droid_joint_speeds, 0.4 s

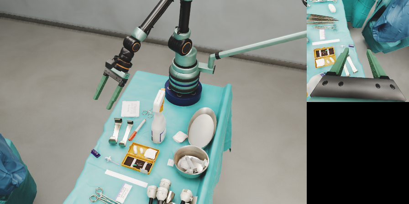R joints 31 -10 135 16 167, 366 -220 219, 54 -32 -78, -35 -92 14, 56. Camera 1069 211 984, -68 -23 -69, -31 95 -1

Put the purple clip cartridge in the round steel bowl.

[-0.10, 0.90, -0.13, -0.78, 0.10, 0.35]
